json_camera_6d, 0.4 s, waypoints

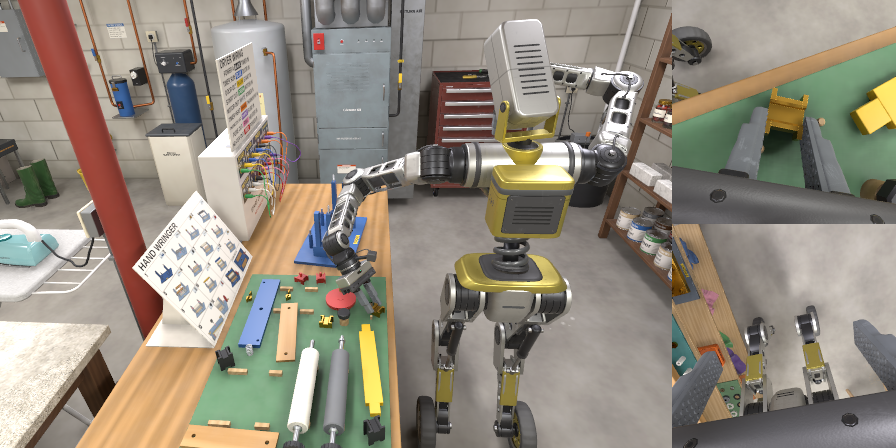R 615 -324 1444, 4 86 50, 100 1 -10, 110. L 106 234 1186, 51 86 4, -63 41 -66, 29. Base. Camera 833, -4 -86 -50
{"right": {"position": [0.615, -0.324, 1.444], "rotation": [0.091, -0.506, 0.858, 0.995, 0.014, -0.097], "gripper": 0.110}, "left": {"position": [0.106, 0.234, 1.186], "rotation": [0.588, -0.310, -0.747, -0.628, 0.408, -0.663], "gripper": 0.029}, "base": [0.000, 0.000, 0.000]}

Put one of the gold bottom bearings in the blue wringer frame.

{"right": {"position": [0.614, -0.324, 1.443], "rotation": [0.091, -0.506, 0.858, 0.995, 0.014, -0.097], "gripper": 0.110}, "left": {"position": [0.104, 0.211, 1.176], "rotation": [0.592, -0.312, -0.743, -0.621, 0.411, -0.667], "gripper": 0.017}, "base": [0.000, 0.000, 0.000]}
